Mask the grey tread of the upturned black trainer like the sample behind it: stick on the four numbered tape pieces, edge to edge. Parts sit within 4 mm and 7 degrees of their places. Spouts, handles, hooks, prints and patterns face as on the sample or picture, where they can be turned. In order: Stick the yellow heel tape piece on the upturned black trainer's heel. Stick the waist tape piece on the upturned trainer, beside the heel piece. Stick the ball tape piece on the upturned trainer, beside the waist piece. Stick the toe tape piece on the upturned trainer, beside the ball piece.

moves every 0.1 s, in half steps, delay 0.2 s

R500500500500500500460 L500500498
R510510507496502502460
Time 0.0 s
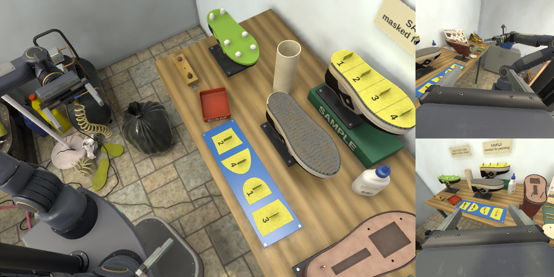C562 R472658263557533575579505438110e365630241 L397649350565513425426489434110e305626339

R523528517492508506460
R536544530488512507500
R544554536484514507460
R548564543482516509460
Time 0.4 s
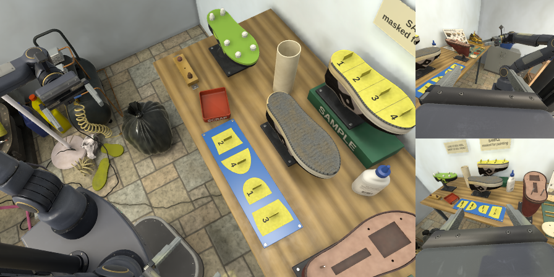C562 R476662266559537572576504435091e366629242 L397649350565513425426489434110e305626339

R550568545482516509462
R548572549482516509500
R546572548484516507500
R541572550486514507500
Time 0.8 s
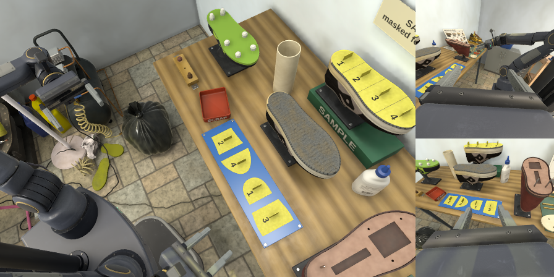C562 R486675275563550560569500427053e373625245 L397649350565513425426489434110e305626339

R535568550488512505500e568476498
R528562547492510504500e573480488
R522552543494508502500
R516544537498506500500
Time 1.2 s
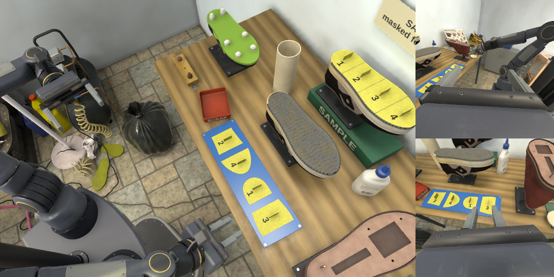C562 R494690286566558548561495421032e386620245 L397649350565513425426489434110e305626339

R512536535500506500500
R508538532500504502500e615506414
R508536534500504500500e617512436
R508538540500506500500e620516466
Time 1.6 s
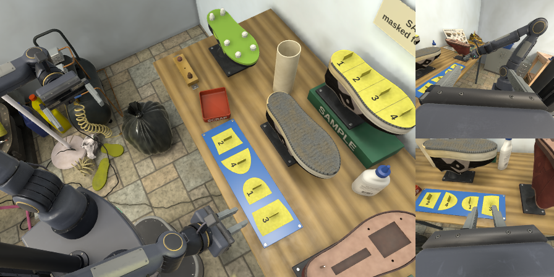C562 R497699294567560544558494419032e403618235 L397649350565513425426489434110e305626339

R510536547502508500500
R509540551504508500500
R511542551504508502500
R511542553504510502500
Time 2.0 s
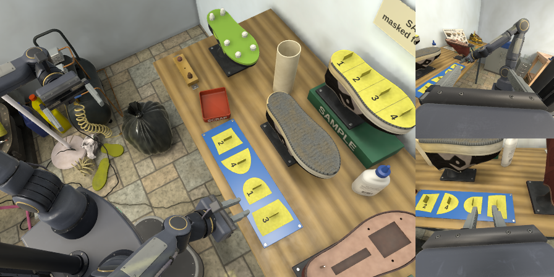C562 R499708303569560541554495416032e428621226 L397649350565513425426489434110e305626339

R511540555504512502500
R511540555502512502500
R511536549502510504500
R506524532502508504500
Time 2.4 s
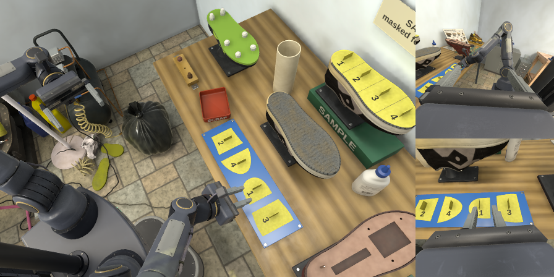C562 R502717315571560538548499412032e454630232 L397649350565513425426489434110e305626339

R501510514
hold
L498498498
hold
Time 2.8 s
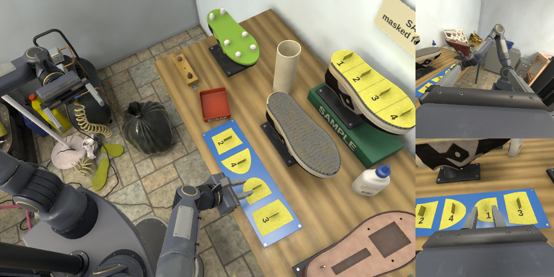C562 R503721321571561535544500410032e465637239 L397649350565513425426489434110e305626339

hold
hold
R498496496
hold
hold
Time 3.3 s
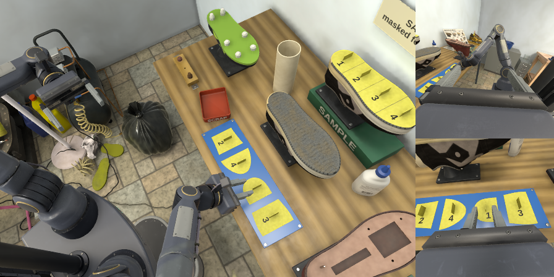C562 R503721321571561535544500410032e465637239 L397649350565513425426489434110e305626339

hold
R512514505
R524528509
R531538514e543542516
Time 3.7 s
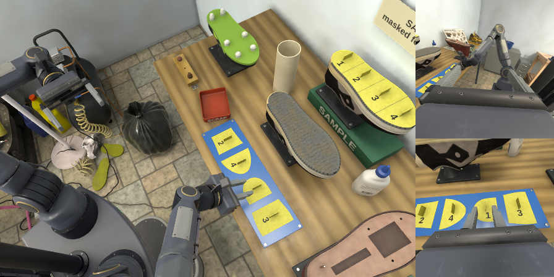C562 R503721321571561535544500410032e465637239 L397649350565513425426489434110e305626339

R531538516500500498500
R527534513
R520524509
R512514505
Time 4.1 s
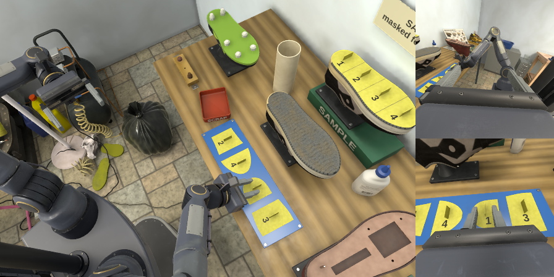C562 R510728324571561534544500410032e473644242 L397649350565513425426489434110e305626339

hold
hold
R498498498500500500468
hold
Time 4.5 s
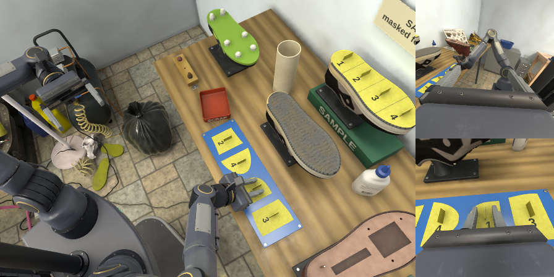C562 R513732325571561535544500410032e476648244 L397649350565513425426489434110e305626339

hold
hold
hold
hold
hold
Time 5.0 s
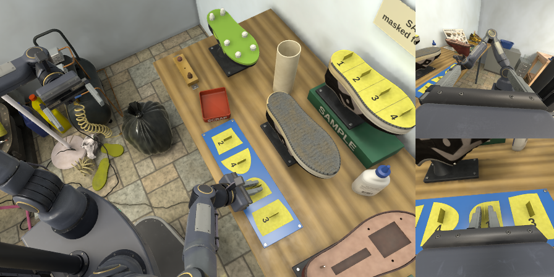C562 R513732325571561535544500410008e476648244 L397649350565513425426489434110e305626339

hold
R508490502
R516480507
R525458511
R517448511
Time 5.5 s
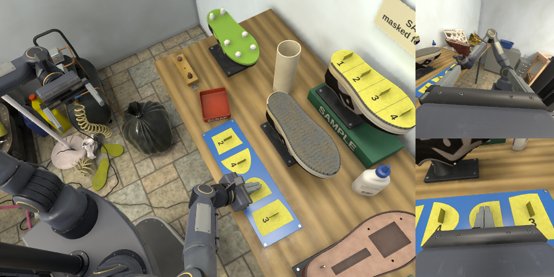C562 R513732325571562535544500410001e476647243 L397649350565513425426489434110e305626339

R507424516
R493410526
R482404543
R477406555
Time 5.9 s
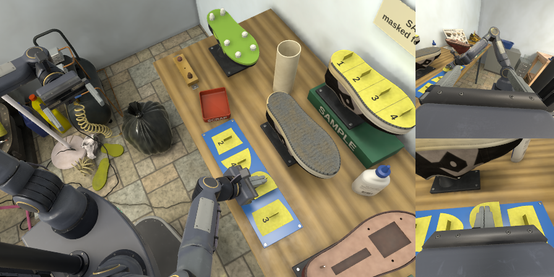C562 R517721328571561534544500410001e471642242 L397649350565513425426489434110e305626339

R475410561e491490524
R475408563e496496530
R480410567
R492420574
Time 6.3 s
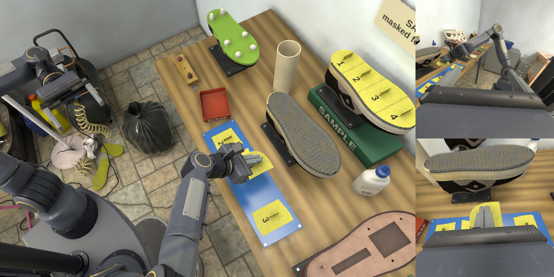C562 R513702339571561535544500410001e465637246 L397649350565513425426489434110e305626339

R512436585
R529454592
R549474595
R557490589
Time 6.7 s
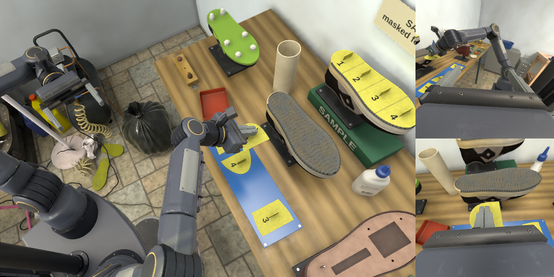C562 R511685355571561534544500410001e467639257 L397649350565513425426489434110e305626339

R560498581
R553500567
R532500538
hold
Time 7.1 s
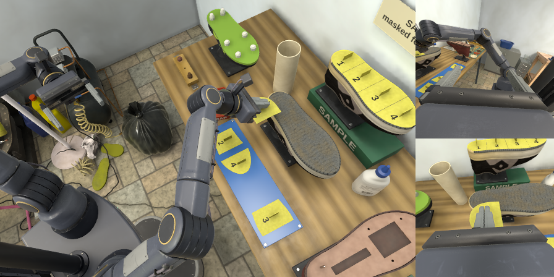C562 R522682374571562534544500410001e470649276 L397649350565513425426489434110e305626339

hold
R500498496502498498500
hold
R500498498
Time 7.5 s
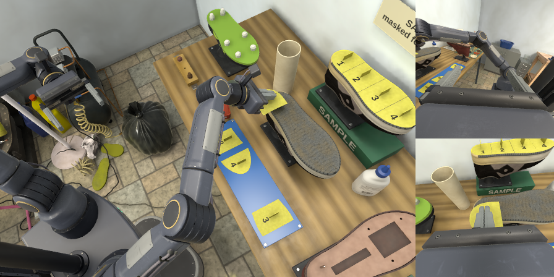C562 R526682379571561534544500410001e470652282 L397649350565513425426489434110e305626339

R502498498
R514502505
R529510512
R539518518
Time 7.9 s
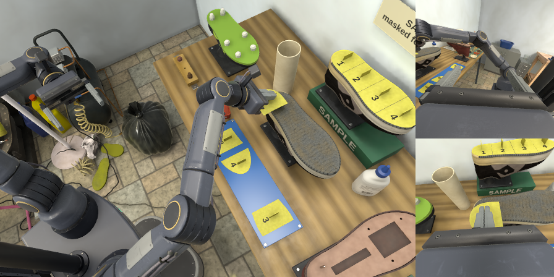C562 R527682379571561535545500410001e470652281 L397649350565513425426489434110e305626339

R539524518
R527530513
R514536505
R504532498
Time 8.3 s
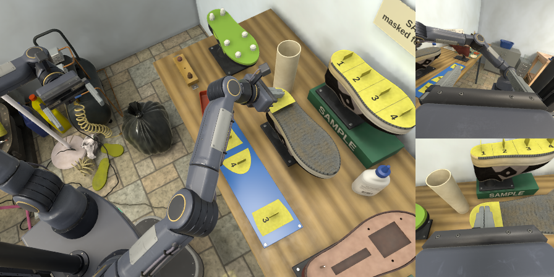C562 R534686383571561535545500410001e471658287 L397649350565513425426489434110e305626339

R500524498500500500500
R500514498
hold
R500508498
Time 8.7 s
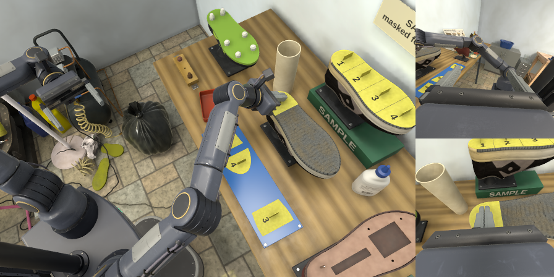C562 R536692384571561535544500410001e472661288 L397649350565513425426489434110e305626339

hold
R500508498498500500513
hold
hold
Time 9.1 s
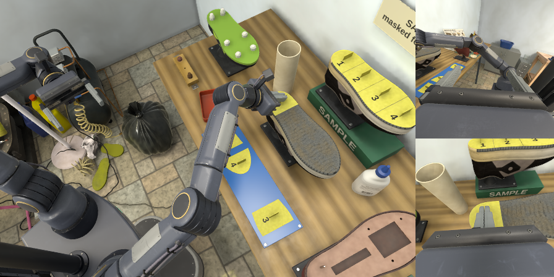C562 R536692384571561535544500410001e473661288 L397649350565513425426489434110e305626339

hold
hold
hold
hold
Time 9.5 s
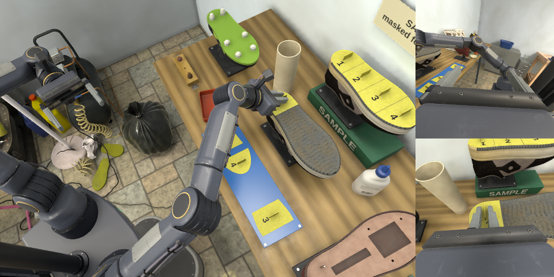C562 R536693384571561535545499410014e473661288 L397649350565513425426489434110e305626339

hold
R477476487500500502518
R449452475
R424448468
R406468467
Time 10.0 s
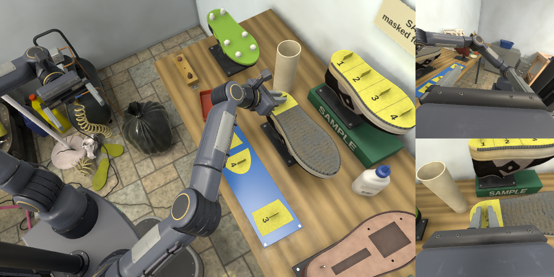C562 R533690382571561535545500410014e472660287 L397649350565513425426489434110e305626339

R397498469e488460463
R399526471500502500500e489472473
R407552473e491482484
R415566476500500498500e492490494
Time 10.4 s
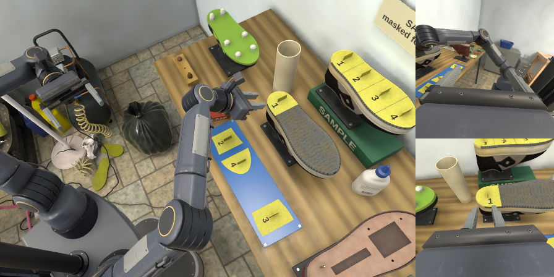C562 R514686376571561535545500411032e469649278 L397649350565513425426489434110e305626339

R423576476e498498502
R427582478
R431584480
R433586478502502500500
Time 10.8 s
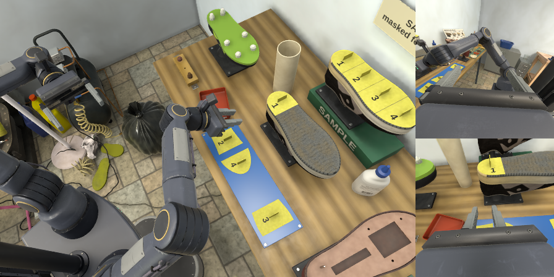C562 R497700372572560535544499410032e468646276 L397649350565513425426489434110e305626339

R441576479
R447566483500500500500
R468538490
hold
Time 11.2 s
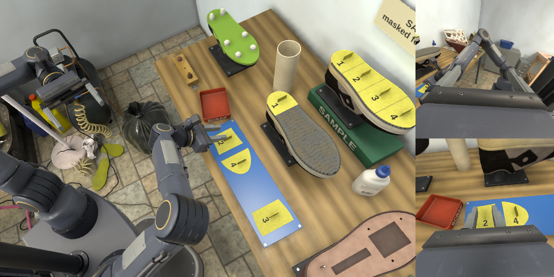C562 R483717368572559535544500410032e467648281 L397649350565513425426489434110e305626339

hold
hold
R512512503
R524528509
R531540514
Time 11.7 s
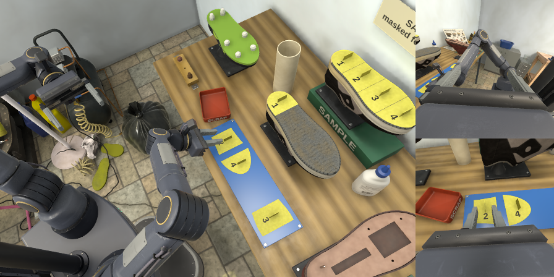C562 R481721367572559535544500410032e467650283 L397649350565513425426489434110e305626339

R531540514
R527534511
R520526507
R512514503
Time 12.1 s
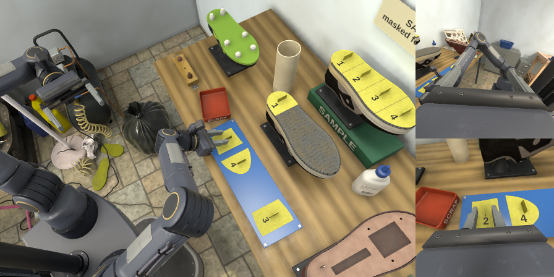C562 R487728370572560535544500410032e470655286 L397649350565513425426489434110e305626339

R504504500
hold
R500498498500500500468
hold
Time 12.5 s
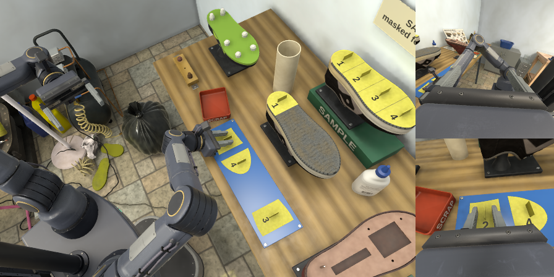C562 R490732372572560535544500410032e471658287 L397649350565513425426489434110e305626339

hold
hold
R498498498
hold
hold
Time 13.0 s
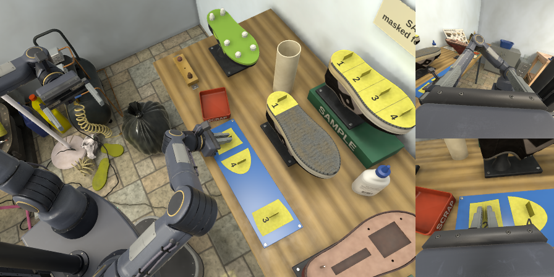C562 R490732372572560535544500410003e471658287 L397649350565513425426489434110e305626339

hold
R508490500
R516480505
R526460509
R531444512
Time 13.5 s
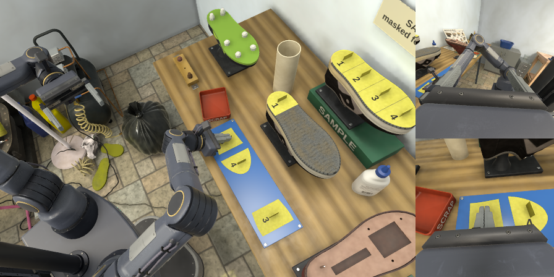C562 R490732372572560535544500410001e471658287 L397649350565513425426489434110e305626339

R522430501e497476474
R511414487e496466462
R516404471
R522406463
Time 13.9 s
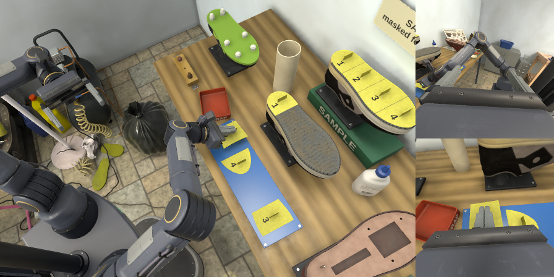C562 R495719373572560535544500410001e470654284 L397649350565513425426489434110e305626339

R526408457
R530412458
R538414462
R552420469
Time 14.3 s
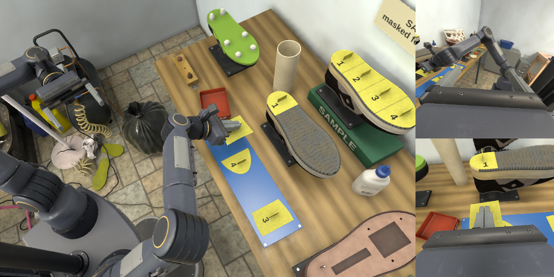C562 R499700366572560535544500410001e468644272 L397649350565513425426489434110e305626339

R569436476
R585456486
R598476497
R598492505
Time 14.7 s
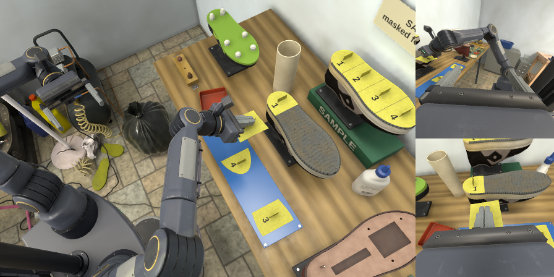C562 R512685360572560535544500410001e467639262 L397649350565513425426489434110e305626339

R592498509
R574500506
R542500502
R512500499
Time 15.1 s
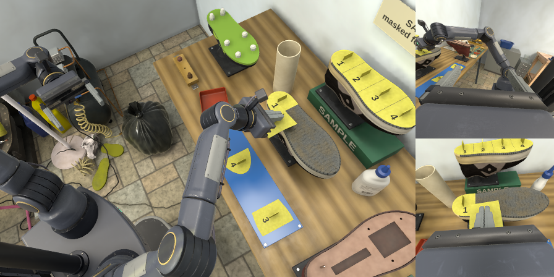C562 R532683361572560535544500410001e471645264 L397649350565513425426489434110e305626339

hold
hold
R519504511
R541510522
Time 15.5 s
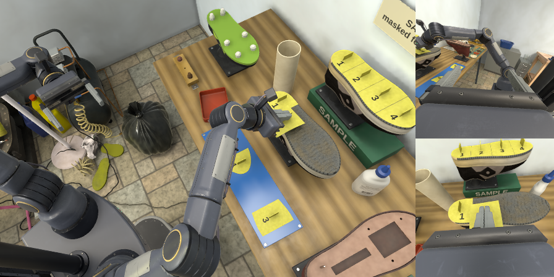C562 R535683361572560535544500410001e473647265 L397649350565513425426489434110e305626339

R545528522500498500500
R535538516
R520540507
R506532502e512520505
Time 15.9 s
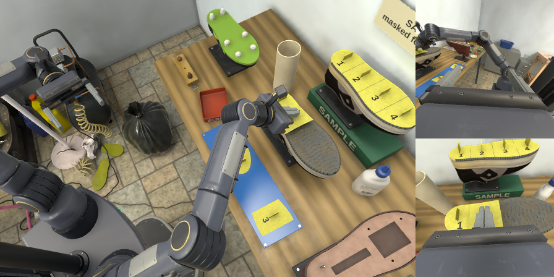C562 R543687365572560535545499411001e475652270 L397649350565513425426489434110e305626339

R498518498
hold
hold
R498508498500500500513
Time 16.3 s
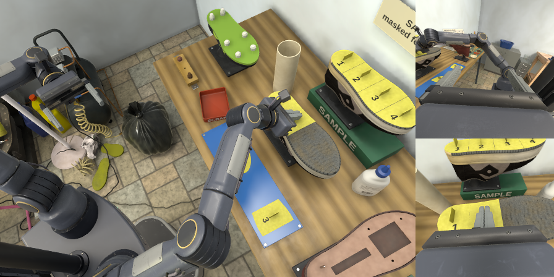C562 R545692366572559536545500411001e477655271 L397649350565513425426489434110e305626339

hold
hold
hold
hold
